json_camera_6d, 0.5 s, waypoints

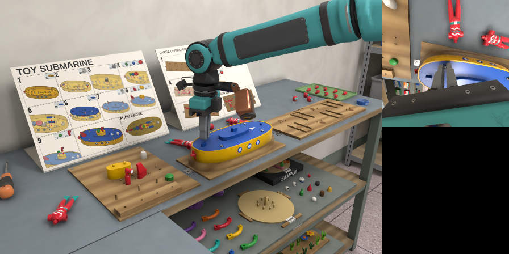R 40 21 988, 1 93 38, 43 -35 83, 7. Base. Camera 460, -1 -93 -38
{"arm": {"position": [0.040, 0.021, 0.988], "rotation": [-0.901, -0.157, 0.404, 0.433, -0.345, 0.833], "gripper": 0.007}, "base": [0.000, 0.000, 0.000]}

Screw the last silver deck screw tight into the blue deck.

{"arm": {"position": [0.039, 0.022, 0.988], "rotation": [-0.934, -0.127, 0.334, 0.357, -0.356, 0.863], "gripper": 0.022}, "base": [0.000, 0.000, 0.000]}
